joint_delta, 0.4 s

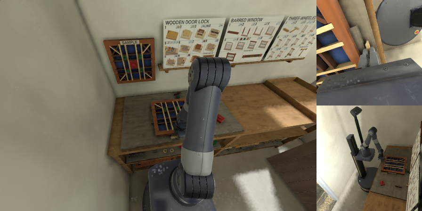R joints 11 40 121 -2 19 81, 346 -58 48, 0 -1 -100, -100 1 0, 7. Torso joints 545. Base. Head -8 48. Camera 19 142 769, 66 -10 -74, -15 -99 0

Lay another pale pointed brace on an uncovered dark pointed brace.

R526418479489593546494 B500500500
